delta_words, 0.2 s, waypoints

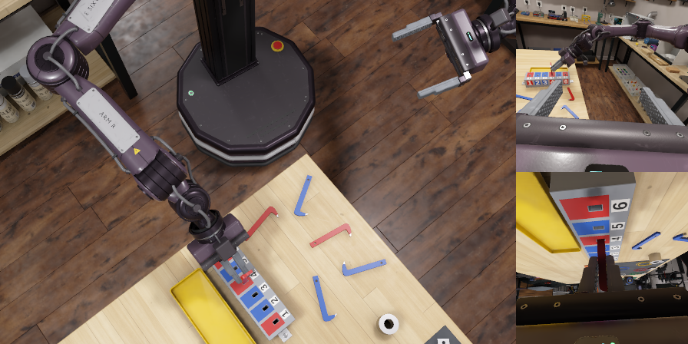R -38 1153 152, 45 69 -57, 79 0 62, 11. L 281 913 504, -93 20 -31, -34 -9 94, 110. Camera 2108, 0 95 31, 100 0 0

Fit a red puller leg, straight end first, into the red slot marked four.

R down 5 away 1 close 11 L right 0 tipaway 0
